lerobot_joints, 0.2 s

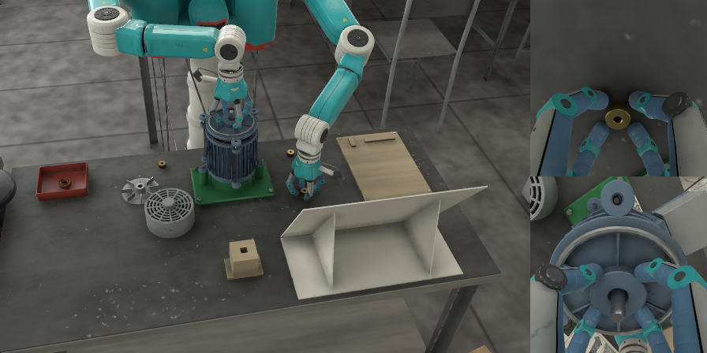R joints 90 18 -72 76 89 -91 -30, 460 17 231, 0 0 -100, -26 96 0, 45, tips 0 -28 123, 28 0 123, 0 30 123, -30 0 123. L joints 63 34 -75 64 -104 72 45, 536 210 13, 0 -1 -100, 100 2 0, 31, tips 0 22 123, 22 0 123, 0 -22 123, -22 0 123. Torso joints 467. Base. Camera 1606 -150 1118, -71 16 -69, 19 98 4
{"right_j1.pos": 90.0, "right_j2.pos": 18.4, "right_j3.pos": -71.6, "right_j4.pos": 76.2, "right_j5.pos": 89.2, "right_j6.pos": -91.0, "right_j7.pos": -30.2, "right_grip.pos": 35, "right_thumb_x.pos": 0.0, "right_thumb_y.pos": -28.3, "right_thumb_z.pos": 123.0, "right_index_x.pos": 27.9, "right_index_y.pos": 0.0, "right_index_z.pos": 122.6, "right_middle_x.pos": 0.0, "right_middle_y.pos": 29.7, "right_middle_z.pos": 122.8, "right_ring_x.pos": -30.0, "right_ring_y.pos": 0.0, "right_ring_z.pos": 123.0, "left_j1.pos": 63.3, "left_j2.pos": 33.8, "left_j3.pos": -75.0, "left_j4.pos": 64.4, "left_j5.pos": -103.9, "left_j6.pos": 71.6, "left_j7.pos": 44.6, "left_grip.pos": 24, "left_thumb_x.pos": 0.0, "left_thumb_y.pos": 21.9, "left_thumb_z.pos": 123.4, "left_index_x.pos": 21.7, "left_index_y.pos": 0.0, "left_index_z.pos": 123.3, "left_middle_x.pos": 0.0, "left_middle_y.pos": -22.1, "left_middle_z.pos": 123.2, "left_ring_x.pos": -22.1, "left_ring_y.pos": 0.0, "left_ring_z.pos": 123.2, "t1.pos": 466.9, "forward.pos": 0.0, "left.pos": 0.0, "turn_left.pos": 0.0}

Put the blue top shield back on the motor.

{"right_j1.pos": 89.8, "right_j2.pos": 18.3, "right_j3.pos": -71.7, "right_j4.pos": 76.3, "right_j5.pos": 88.9, "right_j6.pos": -90.8, "right_j7.pos": -30.1, "right_grip.pos": 24, "right_thumb_x.pos": 0.0, "right_thumb_y.pos": -17.0, "right_thumb_z.pos": 119.0, "right_index_x.pos": 11.9, "right_index_y.pos": 1.0, "right_index_z.pos": 116.6, "right_middle_x.pos": -2.0, "right_middle_y.pos": 12.7, "right_middle_z.pos": 116.8, "right_ring_x.pos": -12.0, "right_ring_y.pos": 1.0, "right_ring_z.pos": 116.1, "left_j1.pos": 63.2, "left_j2.pos": 33.8, "left_j3.pos": -75.0, "left_j4.pos": 64.4, "left_j5.pos": -103.8, "left_j6.pos": 71.6, "left_j7.pos": 44.6, "left_grip.pos": 25, "left_thumb_x.pos": 0.0, "left_thumb_y.pos": 22.8, "left_thumb_z.pos": 122.6, "left_index_x.pos": 22.1, "left_index_y.pos": 0.0, "left_index_z.pos": 123.5, "left_middle_x.pos": 0.0, "left_middle_y.pos": -22.3, "left_middle_z.pos": 123.6, "left_ring_x.pos": -22.7, "left_ring_y.pos": 0.0, "left_ring_z.pos": 123.6, "t1.pos": 466.9, "forward.pos": 0.0, "left.pos": 0.0, "turn_left.pos": 0.0}
